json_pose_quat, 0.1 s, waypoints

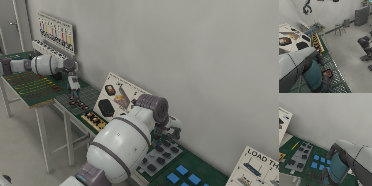R 787 -515 278, 0 1 -100, 100 0 0, 22, tips 24 29 133, 25 87 135, 8 55 93. L 663 350 49, -20 -3 -98, -19 98 1, 23, tips 24 -28 134, 25 -88 136, 9 -55 93. Base. Camera 302 -979 868, 51 71 -49, 83 -55 8
{"right": {"position": [0.787, -0.515, 0.278], "rotation": [0.006, -0.707, -0.708, -0.002], "gripper": 0.022, "thumb": [0.024, 0.029, 0.133], "index": [0.025, 0.087, 0.135], "middle": [0.008, 0.055, 0.093]}, "left": {"position": [0.663, 0.350, 0.049], "rotation": [0.100, 0.093, -0.991, 0.005], "gripper": 0.023, "thumb": [0.024, -0.028, 0.134], "index": [0.025, -0.088, 0.136], "middle": [0.009, -0.055, 0.093]}, "base": [0.000, 0.000, 0.000]}

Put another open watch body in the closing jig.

{"right": {"position": [0.787, -0.514, 0.278], "rotation": [0.000, -0.707, -0.707, 0.000], "middle": [0.009, 0.054, 0.094]}, "left": {"position": [0.659, 0.356, 0.040], "rotation": [0.080, 0.093, -0.992, 0.008], "index": [0.024, -0.088, 0.136]}, "base": [0.000, 0.000, -0.001]}
